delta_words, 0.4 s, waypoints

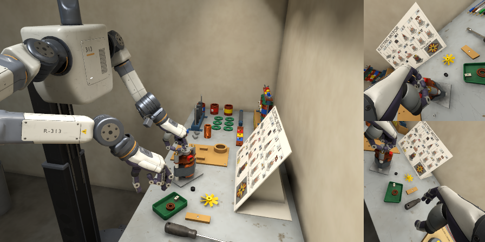R -93 449 580, -3 100 -2, 96 3 28, 54, tips 15 12 124, 24 82 126, 6 81 126, -10 40 66, -21 39 59. L -25 500 866, 1 100 7, -99 0 10, 0, tips 18 -35 106, 19 -55 109, 7 -45 62, -10 -43 56, -22 -42 51. Base. Camera 644, 0 39 92, 100 1 0

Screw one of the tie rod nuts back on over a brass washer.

R right 0 close 1t500500500i500501500m500500500l500500499 L down 3 close 1t500493497i501506496m500500500r500501500l501500500 B500500500
